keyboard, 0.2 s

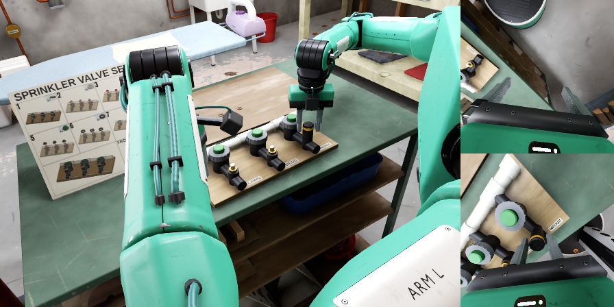R 174 539 806, -1 100 0, 100 1 -8, 39. L -106 389 410, 0 100 0, -38 0 -92, 110. Base. Camera 629, -5 61 79, 100 8 0

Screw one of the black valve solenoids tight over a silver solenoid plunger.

R> q17
